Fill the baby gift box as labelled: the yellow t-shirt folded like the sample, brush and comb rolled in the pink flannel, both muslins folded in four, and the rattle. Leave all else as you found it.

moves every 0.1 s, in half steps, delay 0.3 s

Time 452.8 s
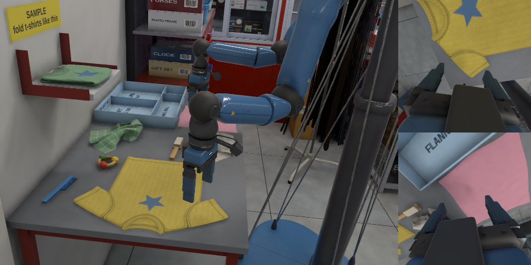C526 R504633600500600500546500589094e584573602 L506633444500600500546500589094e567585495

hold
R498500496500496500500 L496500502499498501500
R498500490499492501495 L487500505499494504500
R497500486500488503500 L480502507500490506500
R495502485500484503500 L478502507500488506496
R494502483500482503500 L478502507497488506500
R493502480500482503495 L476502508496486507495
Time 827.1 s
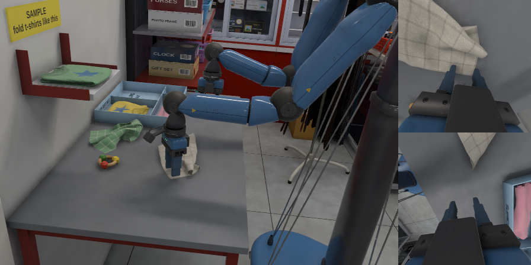C526 R515632578498599490401500516041e593592584 L486652495500600500543500410042e565583483

L500498500
hold
L501504501
L501508501
L501508501
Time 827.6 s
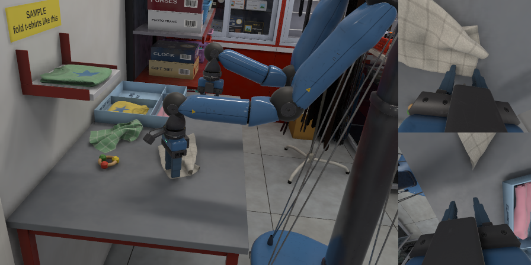C526 R515632578498599490401500516041e593592584 L486653495500600500543500410042e565583483

L500506500
L500504500500500500497
hold
hold
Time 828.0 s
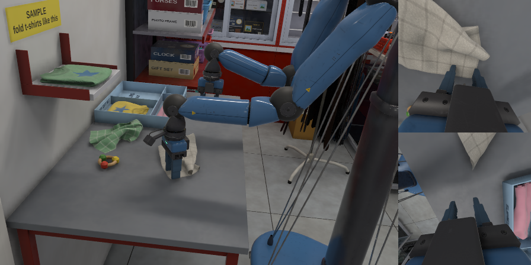C526 R515632578498599490401500516041e593592584 L487654495500600500543500410042e565583483

L500502500500500500495
hold
L501502501500500500497
hold
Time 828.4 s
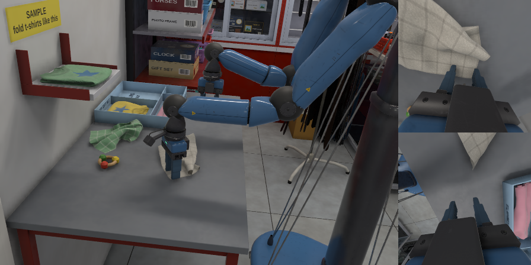C526 R515632578498599490401500516041e593592584 L486654495500600500543501410037e565583483

hold
L500502500500500500497
hold
L500502500499500499497
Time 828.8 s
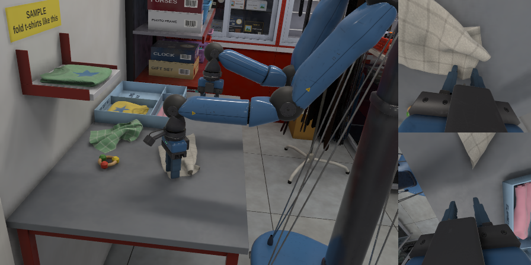C526 R515632578498599490401500516041e593592584 L486654495500600500543501410034e565583483

hold
hold
L500502500500500500494
hold
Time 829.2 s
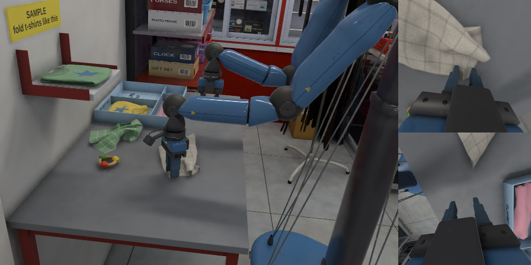C526 R515632578498599490401500516041e593592584 L486654495500600500543500410028e564583484

hold
hold
L501502501500500500495
hold
hold
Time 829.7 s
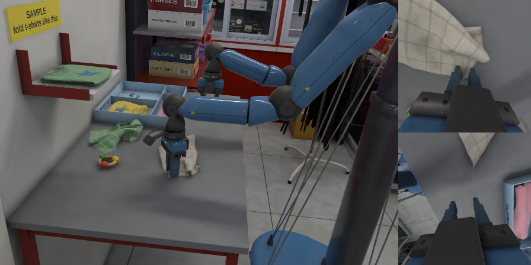C526 R515632578498599490401500516041e593592584 L486654496500600500543500410023e564583484

hold
L500502500500500500495
hold
hold
L500502500500500500493
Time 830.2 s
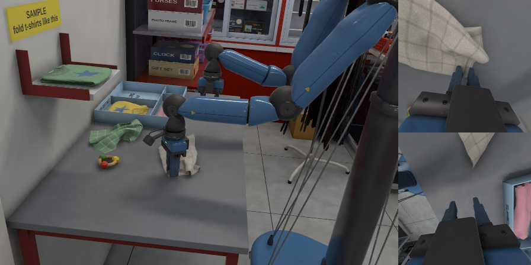C526 R515632578498599490401500516041e593592584 L486654496500600500543500410018e564583484

L500502500500500500493
L500502500500500500495
hold
hold
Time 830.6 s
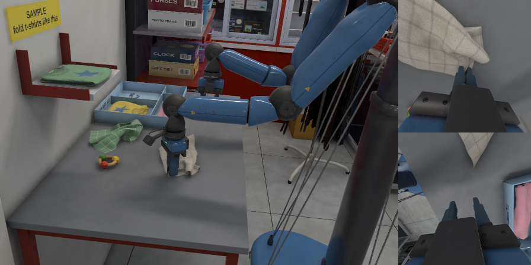C526 R515632578498599490401500516041e593592584 L486654496500600500543500410003e564583484

hold
hold
hold
L501502501
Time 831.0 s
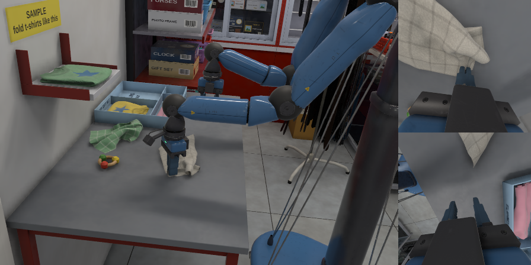C526 R515632578498599490401500516041e593592584 L486654496500600500543500410002e564582484

hold
hold
L500502500
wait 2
L501496501
L500488503
L500480503
L500476503
L502474504
L502472504
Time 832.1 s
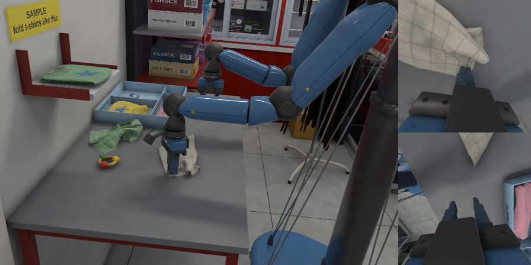C526 R515632578499599490401500516041e593592584 L486653496500600500543500410002e565583484

L500468506499500501500
L496462510499500504500
L494456513500498506500
L492450517500496508500
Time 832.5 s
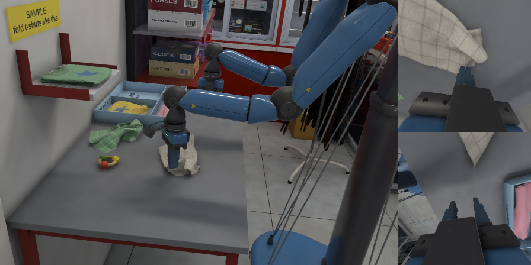C526 R515632578498599490401500516041e593592584 L486647497500600500543500410002e565583484

L490446520499494510500
L490442523499494513500
L488438525498494514500
L487438526498494514500
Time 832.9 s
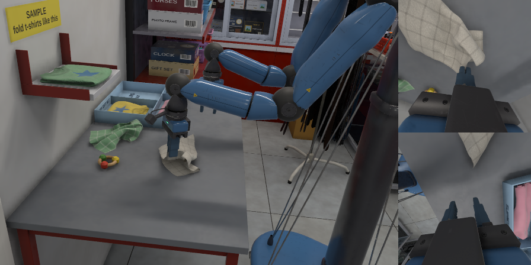C526 R515632578499599490401500516041e593592584 L485638500495600500544502410002e567584485

L486436528498492514500
L487436526499492516500
L487438526499494516500
L487440523498494514500
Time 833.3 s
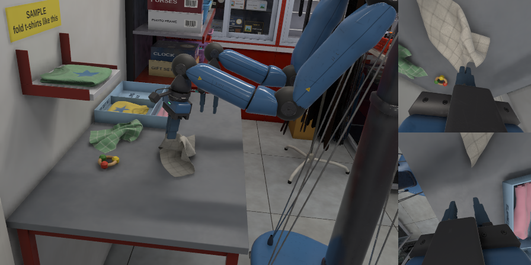C526 R515632578499599490401500516041e593592584 L482622506483599498548506413002e567584488

L487440523496492513500
L488440525498492514500
L488438525497492516500
L487434523497492516500
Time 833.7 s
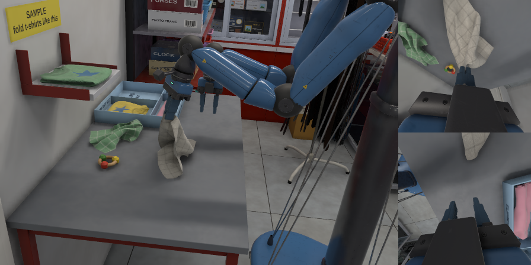C526 R515632578499599490401500516041e593592584 L480610511473596496552511415002e566583491

L487432526497490516500
L486432528497490516500
L487432526497490516500
L487434526497490516500
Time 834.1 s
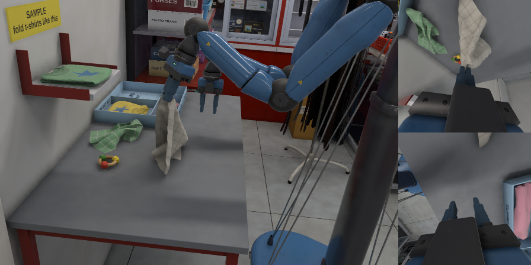C526 R515632578499599490401500516041e593592584 L477596516463592491555515418002e564580495

L487438523497490516500
L488442522497490516500
L491448519498492514500
L492454517498494511500
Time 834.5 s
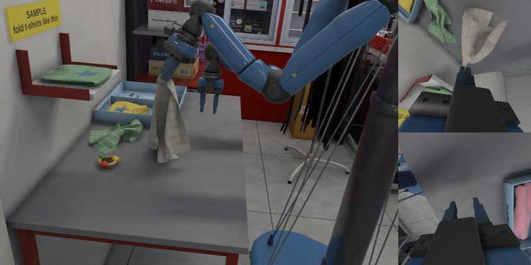C526 R515632578499599490401500516041e593592584 L474581522453587486560520422002e560576502

L492460515498494509500
L495472512498496509500
L497484506499498504500
hold
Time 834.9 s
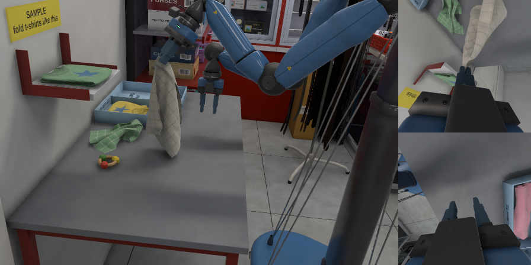C526 R515632578498599490401500516041e593592584 L472569527445581481562525426002e558572507

hold
hold
hold
hold
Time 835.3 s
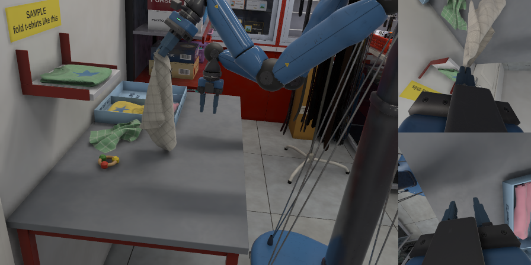C526 R515632578498599490401500516041e593592584 L471566528443579479563526427002e557570509

hold
hold
hold
hold
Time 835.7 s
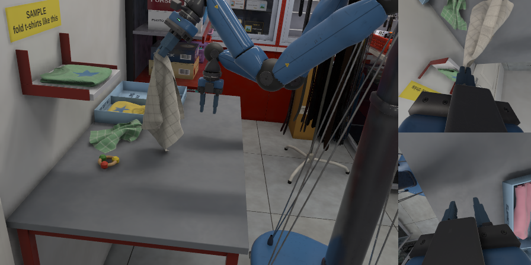C526 R515632578498599490401500516041e593592584 L471566528443579479563526427002e557570509

hold
hold
hold
hold
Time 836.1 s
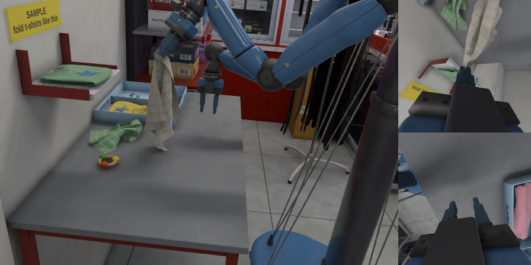C526 R515632578498599490401500516041e593592584 L471566528443579479563526427002e557570509

hold
hold
hold
hold
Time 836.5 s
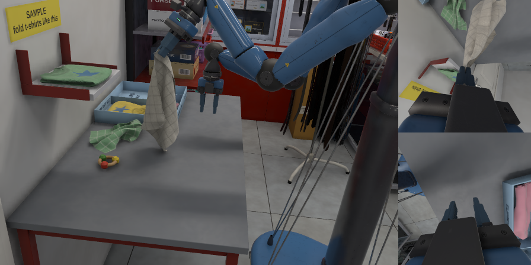C526 R515632578498599490401500516041e593592584 L471566528443579479563526427002e557570509

hold
hold
hold
hold
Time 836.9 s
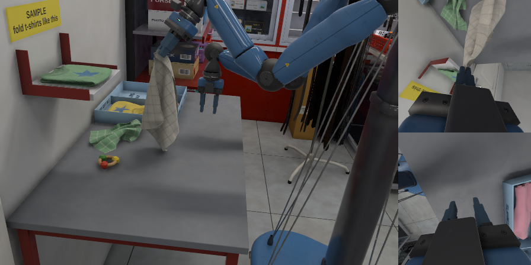C526 R515632578498599490401500516041e593592584 L471566528443579479563526427002e557570509

hold
hold
hold
hold
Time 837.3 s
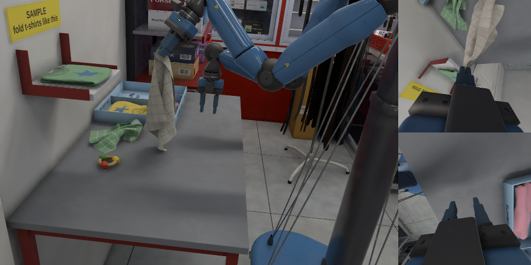C526 R515632578498599490401500516041e593592584 L471566528443579479563526427002e557570509

hold
hold
hold
hold
